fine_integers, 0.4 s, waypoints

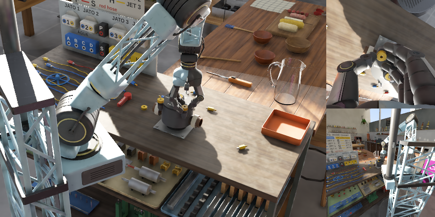R 569 140 975, 0 -1 -100, -79 61 0, 23, tips 0 -22 176, 30 16 177, 0 25 179, -30 14 177. Base. Camera -321 -1158 2010, 43 71 -56, 87 -50 4
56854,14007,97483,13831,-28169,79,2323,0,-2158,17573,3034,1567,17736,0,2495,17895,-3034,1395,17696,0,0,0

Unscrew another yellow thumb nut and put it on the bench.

56912,14062,97975,19227,-24796,90,790,0,-1545,17366,3034,1529,17671,0,1411,17591,-3034,1441,17747,6,4,-1
